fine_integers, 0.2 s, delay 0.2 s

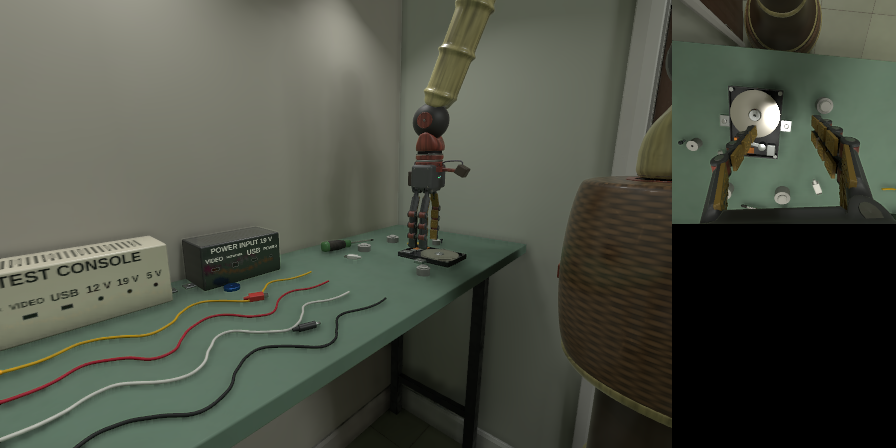R 476 67 889, 1 -1 -100, -15 99 -1, 87. Camera 52 771 1083, 72 -67 -19, -69 -73 -2
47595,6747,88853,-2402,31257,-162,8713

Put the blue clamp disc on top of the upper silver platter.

52097,16281,88880,-2588,31253,-33,4368
